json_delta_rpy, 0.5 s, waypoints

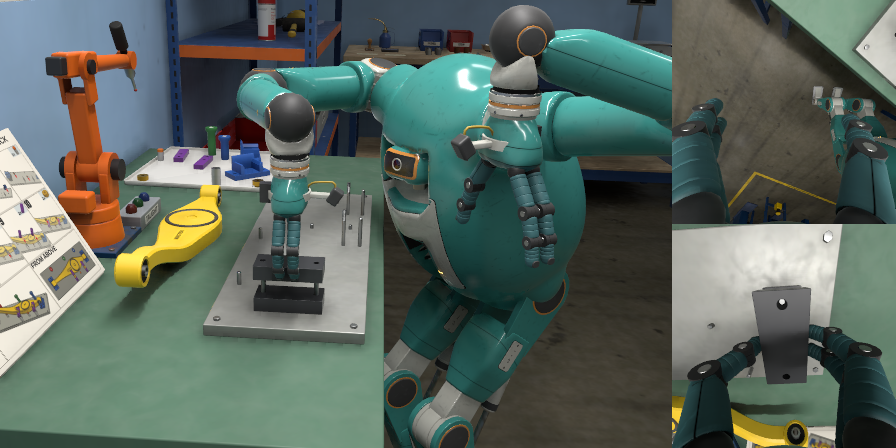R 455 162 897, 0 0 -100, 50 87 0, 44, tips 0 -30 145, 12 31 146, -12 31 146. L 300 466 1034, -1 -1 -100, 0 -100 1, 126, tips 0 75 145, 12 -74 147, -12 -74 147. Base. Camera 843 1087 1330, -42 -84 -34, -90 44 3

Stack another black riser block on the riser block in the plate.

{"right": {"position": {"x": -0.1, "y": 0.0, "z": -22.0}, "rotation": {"roll": 0.2, "pitch": 0.0, "yaw": 0.0}, "grip": 0.23, "thumb": {"thumb_x": 0.0, "thumb_y": 26.6, "thumb_z": -9.0}, "index": {"index_x": 0.0, "index_y": -21.9, "index_z": -6.0}, "middle": {"middle_x": 0.0, "middle_y": -21.8, "middle_z": -6.0}}, "left": {"position": {"x": 0.2, "y": -0.4, "z": 0.1}}, "base": {"forward": 0.0, "left": -0.1, "turn_left": 0.0}}
